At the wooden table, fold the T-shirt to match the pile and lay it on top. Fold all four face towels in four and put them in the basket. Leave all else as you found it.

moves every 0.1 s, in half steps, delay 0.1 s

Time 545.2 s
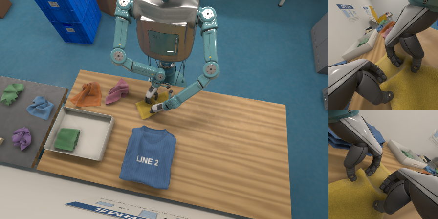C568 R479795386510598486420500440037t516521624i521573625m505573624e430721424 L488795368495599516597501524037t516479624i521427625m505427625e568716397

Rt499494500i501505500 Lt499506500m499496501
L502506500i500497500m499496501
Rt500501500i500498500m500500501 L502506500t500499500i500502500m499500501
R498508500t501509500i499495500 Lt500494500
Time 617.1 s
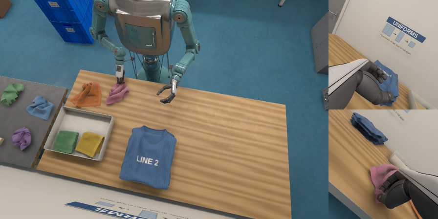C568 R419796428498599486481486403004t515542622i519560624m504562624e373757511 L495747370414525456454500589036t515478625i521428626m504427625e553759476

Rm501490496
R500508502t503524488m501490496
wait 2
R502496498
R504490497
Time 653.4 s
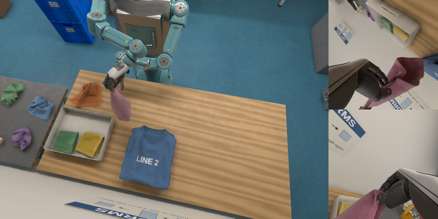C568 R438690356461585464437447443002t514542622i519559625m504560625e416667434 L434734376550495414587500550013t515467624i521439625m504438625e501729422

hold
hold
Lm500502500
Lt501496499i499503499
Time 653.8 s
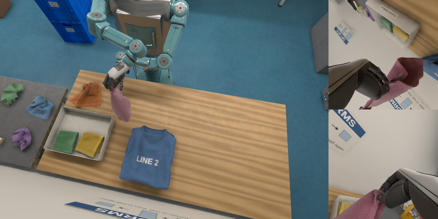C568 R438690356461585464437447443002t514542622i519559625m504560625e416667434 L434734376550495414587500550002t515459622i521443624m504441624e501729422

Lt501495499i499504499
Lm500501500
Lm500501500
Lt501495498i500505498m500502499
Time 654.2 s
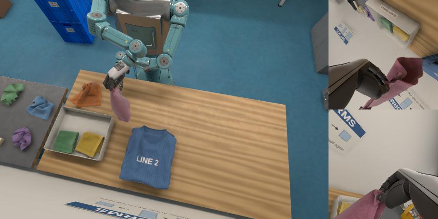C568 R438690356461585464437447443002t514542622i519559625m504560625e416667434 L434734376550495414587500550001t515458622i521443624m504442624e501729422

Lt501494498i500506498
hold
hold
hold
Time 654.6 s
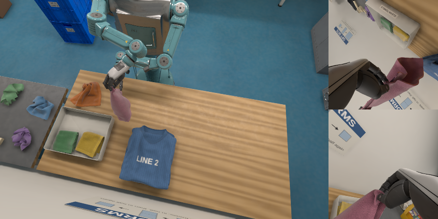C568 R438690356461585464437447443002t514542622i519559625m504560625e416667434 L434734376550495414587500550000t515458622i521444624m504443623e501729422

hold
hold
hold
hold
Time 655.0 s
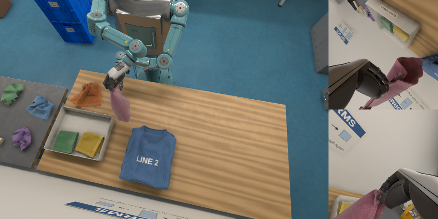C568 R438690356461585464437447443002t514542622i519559625m504560625e416667434 L434734376550495414587500550000t515458622i521444624m504443623e501729422

hold
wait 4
L498500502
L497500507
L496500511
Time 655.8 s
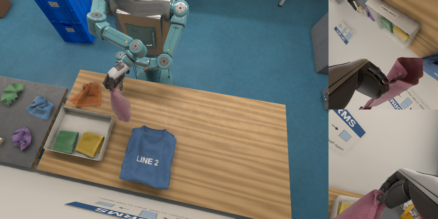C568 R438690356461585464437447443002t514542622i519559625m504560625e416667434 L434734376550495414587500550000t515458622i521444624m504443623e501729422

L494500513
L494502513
L496502513
L500500510
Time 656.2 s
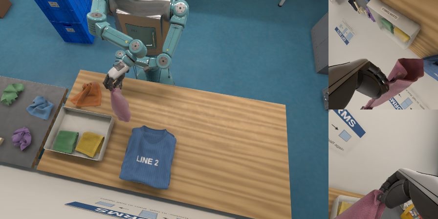C568 R438690356461585464437447443002t514542622i519559625m504560625e416667434 L433734379550495414587500550000t515458622i521444624m504443624e500730423

L502500508
hold
hold
hold
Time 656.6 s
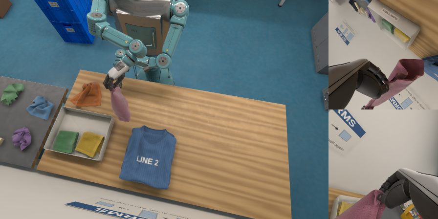C568 R438690356461585464437447443002t514542622i519559625m504560625e416667434 L433734381550495414587500550000t515458622i521444624m504443624e500730424

hold
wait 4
Rt505528486i501479491m501488495 L499500494t502496499i500504499
Rt506530484i501478490m501487494 L496500491t501501501i500501500m500499501e495492495
R500498500 L493500495t501512502i500491501m500492501
